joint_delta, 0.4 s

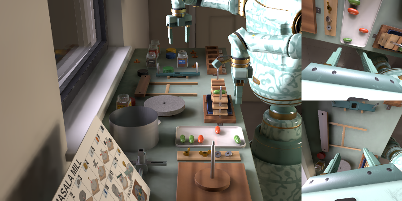R joints 97 68 -77 122 140 -124 9, 399 -303 251, 0 1 -100, -100 1 0, 71. L joints 105 63 -101 128 122 -101 73, 386 261 179, 0 -1 -100, -39 -92 1, 61. Torso joints 319. Base. Camera 1072 1487 774, -26 -88 -40, -95 29 -4

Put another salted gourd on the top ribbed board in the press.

L383520476457343603484500 B500500500
